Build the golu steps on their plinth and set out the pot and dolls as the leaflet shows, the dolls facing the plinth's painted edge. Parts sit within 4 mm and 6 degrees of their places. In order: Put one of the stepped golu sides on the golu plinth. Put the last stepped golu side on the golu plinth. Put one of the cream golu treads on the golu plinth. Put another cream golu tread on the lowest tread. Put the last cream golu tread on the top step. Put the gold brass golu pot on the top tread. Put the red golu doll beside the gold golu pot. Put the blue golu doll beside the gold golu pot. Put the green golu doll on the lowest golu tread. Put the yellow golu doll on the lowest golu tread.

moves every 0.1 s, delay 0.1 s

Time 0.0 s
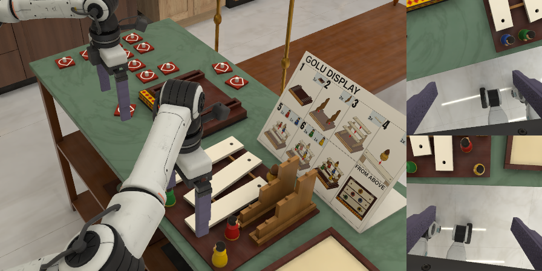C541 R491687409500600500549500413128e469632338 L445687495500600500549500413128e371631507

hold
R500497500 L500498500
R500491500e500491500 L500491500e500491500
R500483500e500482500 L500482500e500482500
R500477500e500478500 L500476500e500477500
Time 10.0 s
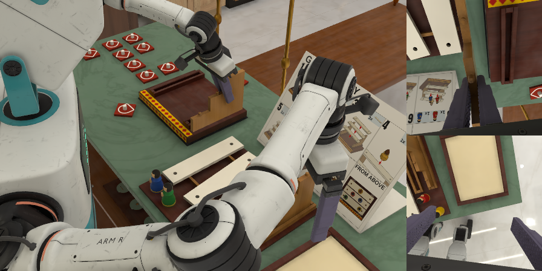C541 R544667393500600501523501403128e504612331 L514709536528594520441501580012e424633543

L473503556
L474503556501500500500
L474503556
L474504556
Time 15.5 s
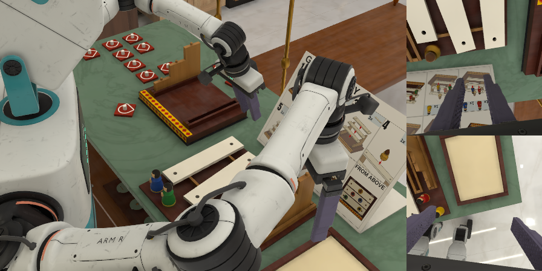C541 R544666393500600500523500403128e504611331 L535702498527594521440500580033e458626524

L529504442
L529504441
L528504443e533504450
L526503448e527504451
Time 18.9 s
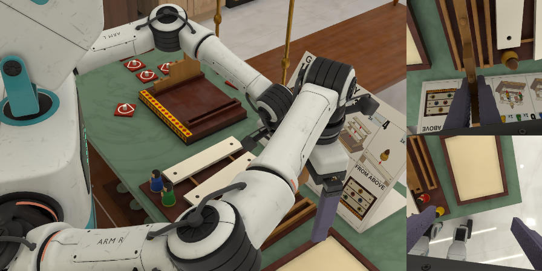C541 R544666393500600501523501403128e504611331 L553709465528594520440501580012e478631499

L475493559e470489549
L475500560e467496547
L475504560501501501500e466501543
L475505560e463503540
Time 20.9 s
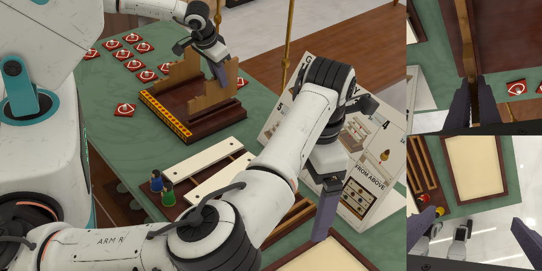C541 R544666393500600500523500403128e504611331 L514717555528594520442500581012e421639544

L500522500
L501516500
L500513500
L499512500
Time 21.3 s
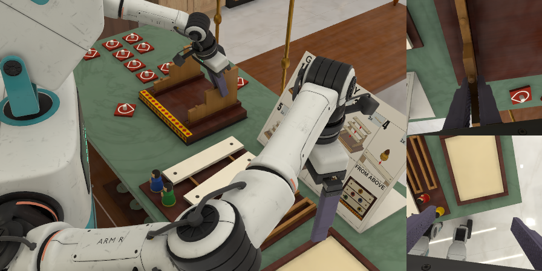C541 R544666393500600500523500403128e504611331 L514723555528594520442500581012e423641544

L500507500
hold
hold
L500503500500500500518
hold
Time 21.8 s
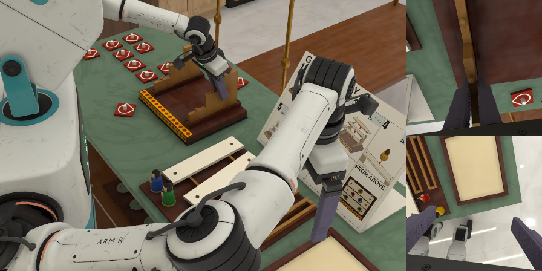C541 R544666393500600500523500403128e504611331 L515724555528594520442500581012e423641544

hold
hold
hold
hold
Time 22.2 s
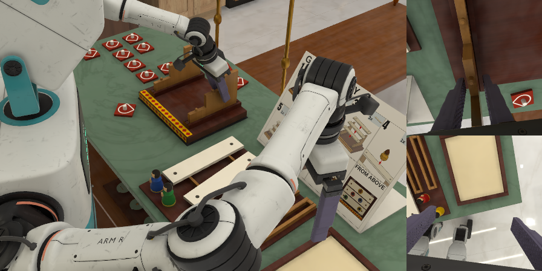C541 R544667393500600500523500403128e504612331 L515725555528594520442500581030e423641544

hold
hold
L500485500e498494500
L500468499e495489500
L499455498
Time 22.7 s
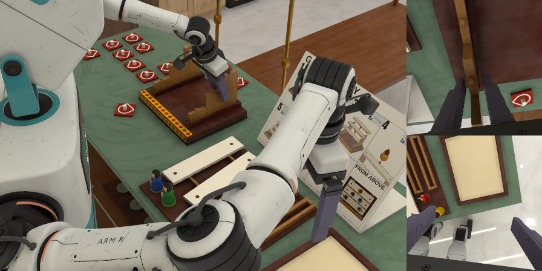C541 R544666393500600500523500403128e504611331 L515718555528594520442500581030e422639544

L498452493500500501510
L496463476499500502500
L494481457498500503519
L493501448498499503500
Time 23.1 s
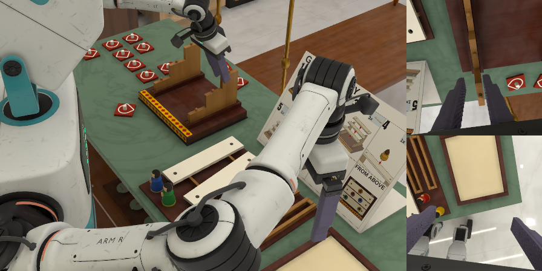C541 R544666393500600500523500403128e504612331 L513703544527595519442500581040e421635544

L492517447499499503517e513496497
L491525447498499502500e516497496
L492527448498499502508e518500496
L492529450498499502500e522500494
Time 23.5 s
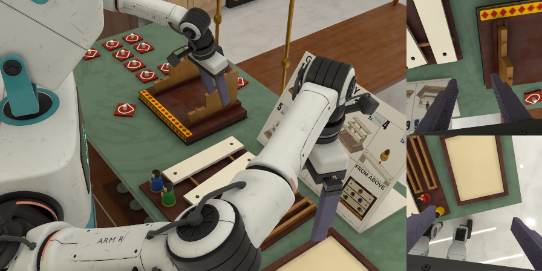C541 R544666393500600500523500403128e504611331 L510710524524596518440500580064e428634542

L492531454498499502504
L494531465
L496528477498500501500
L498516488
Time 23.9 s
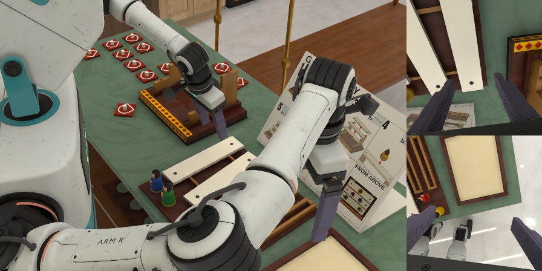C541 R544666393500600500523500403128e504612331 L507725506521596516439500579068e437636539

L500505496
hold
hold
L499516501
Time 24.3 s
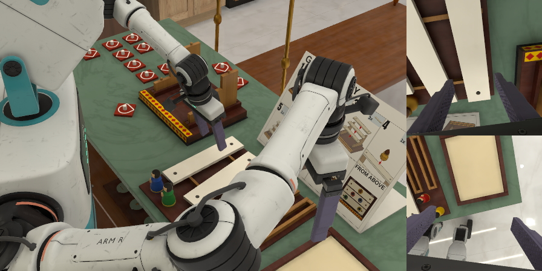C541 R544666393500600500523500403128e504612331 L507726505521597515439500579068e438637539

L499531501
L499535501
L500529500
L500517500
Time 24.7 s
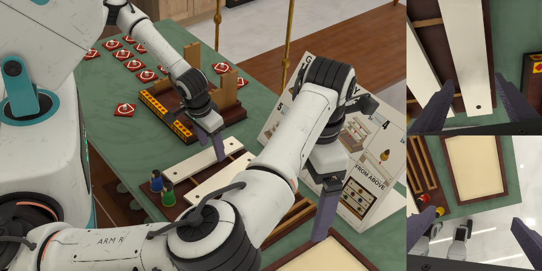C541 R544666393500600500523500403128e504612331 L507741505521597515439500579068e441642538

hold
L500500500
L500500500500500500460
L500500500500500500460
L500500500500500500460
hold
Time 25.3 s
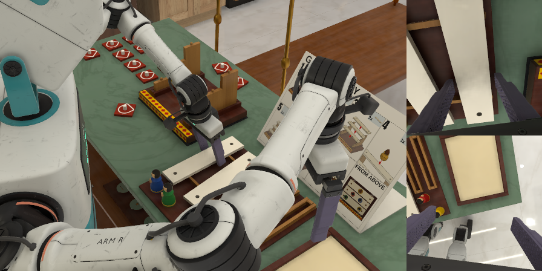C541 R544666393500600500523500403128e504612331 L507741505521597515439500579066e441643538

L500500500500500500460
L500500500500500500490
L500500500500500500490
L500500500500500500490
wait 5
L499483501500502500500e494490502
